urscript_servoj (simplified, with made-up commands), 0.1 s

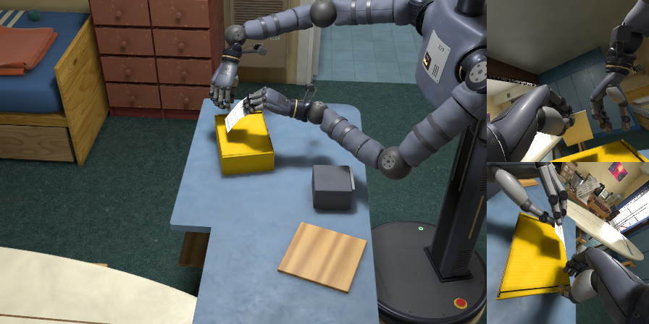R joints 76 31 -78 44 108 -61 -55, 702 -229 129, 0 0 -100, 51 86 0, 24, tips 15 27 125, 21 67 126, 4 66 125, -13 67 122, -27 70 109. L joints 40 1 -65 77 -63 -48 109, 653 -128 189, 82 -37 -43, -50 -10 -86, 0, tips 15 -40 124, 21 -50 125, 4 -51 125, -13 -49 121, -28 -49 109. Torso joints 750. Base. Camera 879 1428 1236, -10 -77 -63, -99 15 -2
right: servoj([1.3320, 0.5371, -1.3609, 0.7747, 1.8899, -1.0678, -0.9654])
right: rq_move(190)
right: set_thumb([0.015, 0.027, 0.125])
right: set_index([0.021, 0.067, 0.126])
right: set_middle([0.004, 0.066, 0.125])
right: set_ring([-0.013, 0.067, 0.122])
right: set_little([-0.027, 0.070, 0.109])
left: servoj([0.6911, 0.0258, -1.1307, 1.3512, -1.1046, -0.8303, 1.8960])
left: rq_move(255)
left: set_thumb([0.015, -0.040, 0.124])
left: set_index([0.021, -0.050, 0.125])
left: set_middle([0.004, -0.051, 0.125])
left: set_ring([-0.013, -0.049, 0.121])
left: set_little([-0.028, -0.049, 0.109])
set_torso([0.750])
set_base([0.000, 0.000, 0.0000])

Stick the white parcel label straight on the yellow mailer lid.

right: servoj([1.3316, 0.5436, -1.3618, 0.7863, 1.8881, -1.0656, -0.9594])
right: rq_move(189)
right: set_middle([0.004, 0.067, 0.125])
left: servoj([0.6901, 0.0268, -1.1311, 1.3529, -1.1055, -0.8311, 1.8958])
left: set_thumb([0.016, -0.049, 0.120])
left: set_index([0.020, -0.040, 0.121])
left: set_middle([0.004, -0.047, 0.123])
left: set_ring([-0.013, -0.048, 0.121])
left: set_little([-0.028, -0.050, 0.109])
set_base([0.000, 0.000, 0.0002])
